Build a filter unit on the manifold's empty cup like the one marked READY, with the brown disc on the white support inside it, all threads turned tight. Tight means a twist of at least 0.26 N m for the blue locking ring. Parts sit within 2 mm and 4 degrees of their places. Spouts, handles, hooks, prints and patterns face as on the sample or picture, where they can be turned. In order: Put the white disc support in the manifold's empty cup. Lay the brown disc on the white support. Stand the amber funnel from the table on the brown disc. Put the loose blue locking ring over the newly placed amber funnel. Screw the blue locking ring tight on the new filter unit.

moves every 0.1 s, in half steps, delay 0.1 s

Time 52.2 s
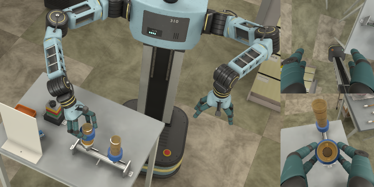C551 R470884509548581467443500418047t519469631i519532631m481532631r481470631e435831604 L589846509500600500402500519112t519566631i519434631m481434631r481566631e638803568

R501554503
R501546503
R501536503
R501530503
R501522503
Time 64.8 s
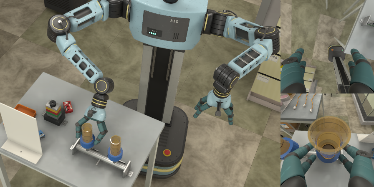C551 R471895510488571430401500517062t519461631i519539631m481539631r481462631e433833606 L589846509500600500402500519112t519566631i519434631m481434631r481566631e638803568

R490496497496390500500
R495492497495408497500
R496492498496418495500e493514514
R496492498496420495500e498556504 Le496500498
R497496501497414496500e507574488
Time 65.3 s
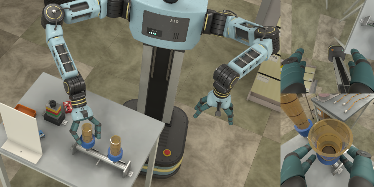C551 R471895510535570438412501452061t519462631i519539631m481539631r481462631e429832613 L589846509500600500402500519112t519566631i519434631m481434631r481566631e638803568

R495500502500408500500
R494504499500406504500t500505500i500495500m500495500r500505500
R496504495502422505500
R496504495502442505500t500505500i500495500m500495500r500505500
R498502499502466505500t500505500i500495500m500495500r500505500
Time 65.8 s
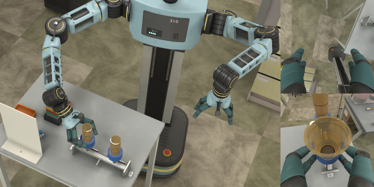C551 R470896509561572467452500412053t519466631i519535631m481535631r481465631e435842603 L589846509500600500402500519112t519566631i519434631m481434631r481566631e638803568

R499500502t500505500i500495500m500495500r500505500
Rt500499500i500495500m500499500r500500501
Rt500502500i500497500m500497500r500503500
Rt500507499i500490499m500490499r500510499
Rt500512498i500485497m500484497r500517497
R503498504498508499500t500512497i500483496m500482496r500518496
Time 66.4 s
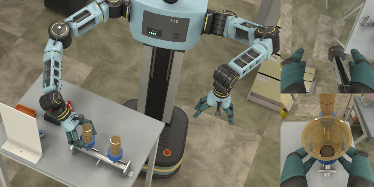C551 R470897509562573472458500409048t519468631i519532631m481533631r481467631e437842601 L589846509500600500402500519112t519566631i519434631m481434631r481566631e638803568

R503496506497518496500
R507494508497540494500
R512490511496564491500
R512488511496582491500i500483496
R513488509495590493500
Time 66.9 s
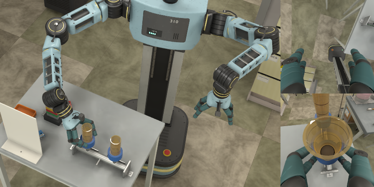C551 R470896509555572457438500421046t519470630i519532631m481533631r481468631e431840610 L589846509500600500402500519112t519566631i519434631m481434631r481566631e638803568

R512488504496588495500e483440527 Le495498497
R508486502495584497500e494452508
R505486498495582497500e502476496 Le497502496
R509486500496590498500e509504482 Le497504496
R510486503496604498500e522518459 Le497508496
